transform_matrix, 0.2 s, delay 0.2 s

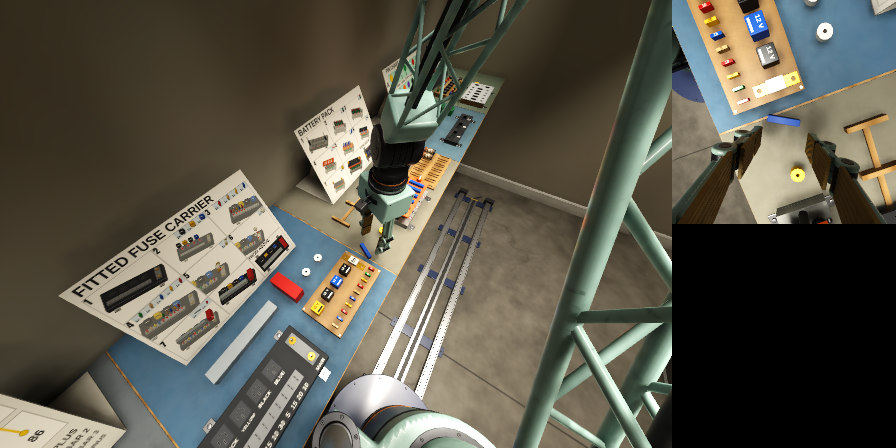R 434 376 913, 0 0 -100, 47 88 0, 72. Base. Camera 41 252 1513, 50 34 -80, 57 -82 0
matrix: -0.883 0.469 -0.001 0.434 0.469 0.883 -0.001 0.376 0.000 -0.001 -1.000 0.913; gripper: 0.072
base: 0.000 0.000 0.000

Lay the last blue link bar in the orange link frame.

matrix: -0.866 0.499 -0.001 0.423 0.499 0.866 -0.001 0.377 0.000 -0.001 -1.000 0.884
